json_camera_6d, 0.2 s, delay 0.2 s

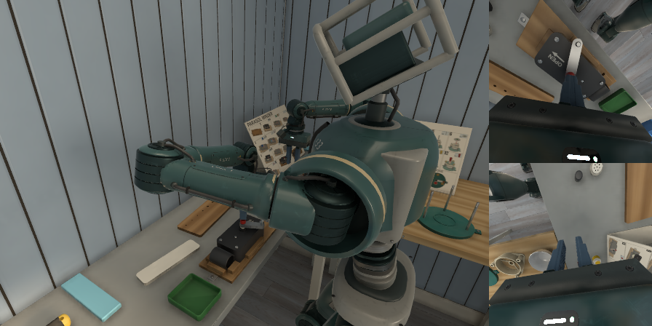R 188 -6 1104, -1 91 42, -84 -23 48, 21. L -4 163 881, -1 90 43, -4 43 -90, 0. Base. Camera 1494, 1 -90 -43
{"right": {"position": [0.188, -0.006, 1.104], "rotation": [-0.536, 0.353, -0.767, -0.844, -0.231, 0.484], "gripper": 0.021}, "left": {"position": [-0.004, 0.163, 0.881], "rotation": [0.999, 0.027, -0.033, -0.042, 0.428, -0.903], "gripper": 0.000}, "base": [0.000, 0.000, 0.000]}

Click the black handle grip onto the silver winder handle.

{"right": {"position": [0.188, -0.014, 1.101], "rotation": [-0.536, 0.353, -0.767, -0.844, -0.231, 0.484], "gripper": 0.021}, "left": {"position": [-0.004, 0.154, 0.876], "rotation": [0.999, 0.026, -0.034, -0.041, 0.427, -0.904], "gripper": 0.000}, "base": [0.000, 0.000, 0.000]}
